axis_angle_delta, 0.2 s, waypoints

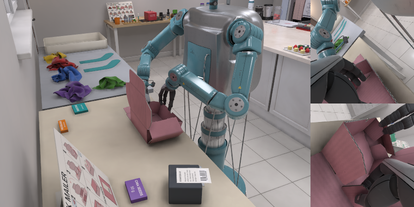R 418 -97 38, 45 -2 -89, 5 100 0, 0, tips 12 41 123, 17 53 125, 4 54 124. L 322 30 113, 13 -1 -99, 5 100 0, 52, tips 15 -13 125, 21 -80 125, 4 -80 125. Base. Camera 890 1107 718, -38 -81 -44, -90 44 -3

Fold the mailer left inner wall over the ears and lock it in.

right position: 0.1 0.0 -0.3; rotation: -0.54 0.84 -0.08 0.3; thumb: 1.0 2.5 -1.2; index: 0.3 -1.7 -0.7; middle: 0.0 -0.7 -0.3
left position: 0.1 0.0 -0.1; rotation: 0.03 0.96 -0.26 0.2; gripper: 5.2; thumb: 0.0 0.0 0.0; index: 0.0 0.0 0.0; middle: 0.0 0.0 0.0
